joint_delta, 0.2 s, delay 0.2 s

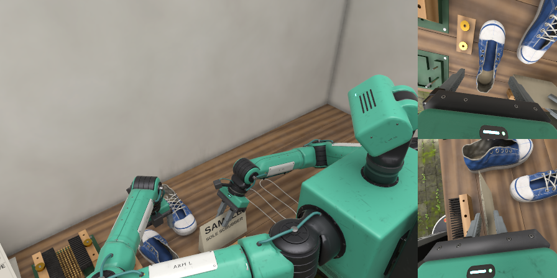R joints 57 10 -76 105 -119 74 -2, 449 165 121, 1 50 -86, 100 -1 1, 29. L joints 85 70 -93 111 -95 83 44, 515 394 158, 0 0 -100, 4 -100 0, 104. Torso joints 640. Base. Camera -200 650 1073, 67 -46 -59, -58 -81 -3

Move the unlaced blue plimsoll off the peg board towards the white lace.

R501499500499502501500494 B500500500
